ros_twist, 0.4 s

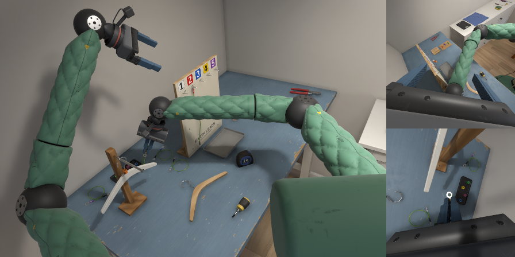R 878 169 174, 10 45 -89, 43 79 44, 4. L 841 59 566, 5 -77 -63, -93 20 -32, 110. Base. Camera -14 202 891, 78 -21 -60, -35 -93 -13

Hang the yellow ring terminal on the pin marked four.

right_twist: {linear: {x: -0.007, y: -0.070, z: 0.115}, angular: {x: 0.58, y: -0.38, z: -0.15}}
right_gripper: {position: 0.000}
left_twist: {linear: {x: 0.000, y: 0.000, z: 0.000}, angular: {x: 0.00, y: 0.00, z: 0.00}}
left_gripper: {position: 0.110}
cmd_vel: {linear: {x: 0.000, y: 0.000}, angular: {z: 0.000}}
